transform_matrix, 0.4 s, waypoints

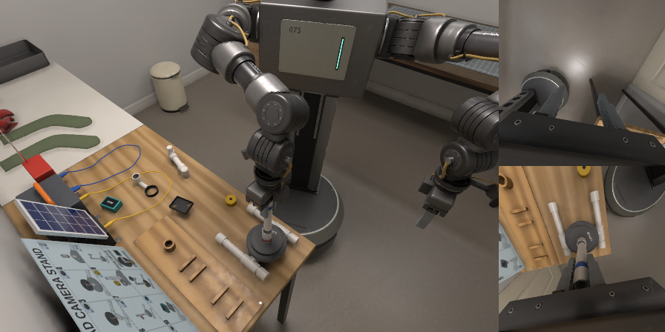R 601 -9 970, 0 0 -100, -92 40 0, 21. L 480 374 944, 0 0 -100, 95 -31 0, 60. Base. Camera 1012 90 1587, -64 -23 -73, -31 95 -2
right matrix: -0.398 -0.917 -0.003 0.601 -0.917 0.398 0.000 -0.009 0.002 0.002 -1.000 0.970; gripper: 0.021
left matrix: 0.308 0.951 -0.001 0.480 0.951 -0.308 0.001 0.374 0.001 -0.001 -1.000 0.944; gripper: 0.060
base: 0.000 0.000 0.000

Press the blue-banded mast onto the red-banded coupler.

right matrix: -0.398 -0.918 -0.001 0.601 -0.918 0.398 -0.004 -0.009 0.004 0.000 -1.000 0.967; gripper: 0.000
